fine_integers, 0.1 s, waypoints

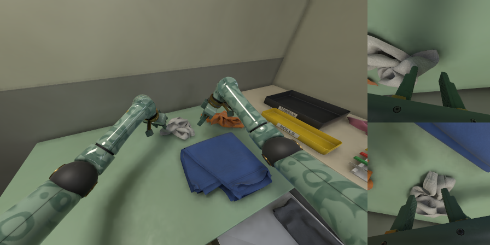R 681 -173 909, 21 36 -91, -87 49 0, 45. L 710 40 872, 45 -20 -87, 39 92 -1, 39. Base. Head -8 38. Camera 191 -12 1294, 78 -11 -62, -14 -99 0
68142,-17333,90918,-13959,23729,2994,4479,70951,4007,87207,5238,25878,-1492,3893,0,0,0,-1404,6637

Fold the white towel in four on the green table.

68140,-17348,90890,-13805,23741,3042,4479,70807,4073,86828,2220,26429,-568,3893,6,3,-3,-1415,6701
